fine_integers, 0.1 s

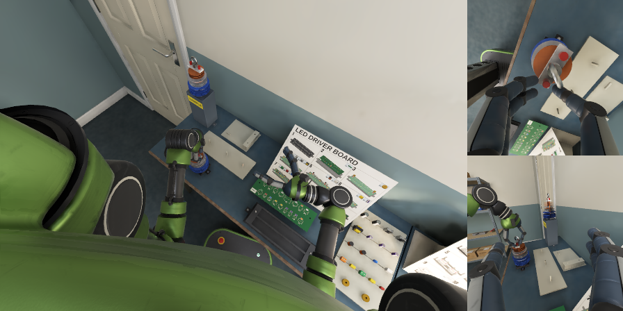R 418 -12 298, 53 85 0, 85 -53 0, 126, tips 0 -75 146, 12 74 147, -12 74 147. L 418 299 166, -1 0 -100, 100 6 -1, 21, tips 0 20 145, 12 -19 147, -12 -18 147. Camera 92 21 925, 43 15 -89, 33 -94 0
41759,-1193,29764,-16071,-8913,-16078,12610,0,-7492,14556,1152,7369,14671,-1151,7368,14672,41807,29852,16647,-21539,-22823,66,2115,0,1981,14499,1152,-1858,14671,-1152,-1830,14663

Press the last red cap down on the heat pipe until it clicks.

41751,-1199,29767,-16070,-8910,-16077,12610,0,-7483,14560,1152,7361,14675,-1152,7360,14675,42634,29312,17924,-21541,-22823,59,2126,0,1989,14495,1152,-1873,14667,-1152,-1836,14641
